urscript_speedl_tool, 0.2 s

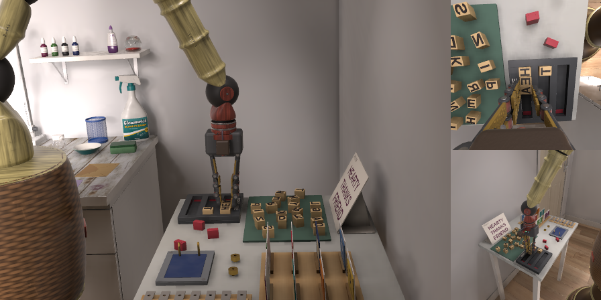R -27 506 1373, -2 100 1, -100 -2 9, 26. Base. Camera 550, -2 27 96, 100 6 0

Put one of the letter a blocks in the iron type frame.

speedl(in_tool([0.002, 0.002, 0.005, 0.07, 0.00, 0.00]), a=5)
rq_move(198)
set_base([0.000, 0.000, 0.00])
